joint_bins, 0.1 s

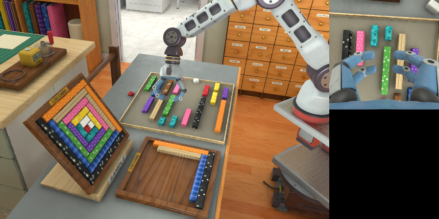R joints 34 38 89 32 55 -13, 894 -266 62, 28 33 -90, 77 -64 0, 37, tips 18 -26 131, 18 27 130, -18 26 130, -18 -26 130. Torso joints 290. Base. Camera 1444 629 758, -42 -70 -58, -87 50 2

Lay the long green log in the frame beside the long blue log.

129 128 129 128 125 129 75 128 128 128 128 128 128 128 128 128 128 128 128 128 128 128 128
